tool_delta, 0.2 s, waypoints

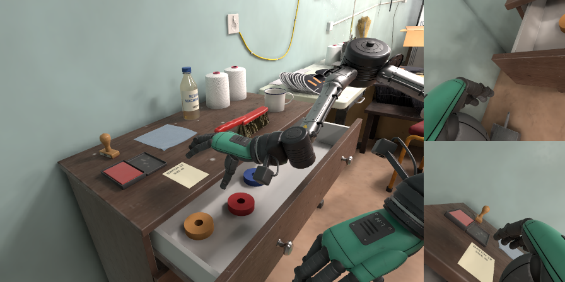R -32 330 503, -51 80 30, -69 -59 41, 94, tips 15 -8 124, 21 101 125, 4 102 125, -12 102 122, -28 101 104. L 164 365 237, 0 100 0, 100 0 7, 96, tips 15 12 123, 21 -106 124, 4 -106 125, -13 -107 122, -28 -104 102. Camera 525, -3 46 89, 100 6 0

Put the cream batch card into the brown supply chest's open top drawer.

R490498537492500500491t500510502i500496501m500498500r500497500l500498502 L500500501500500500500
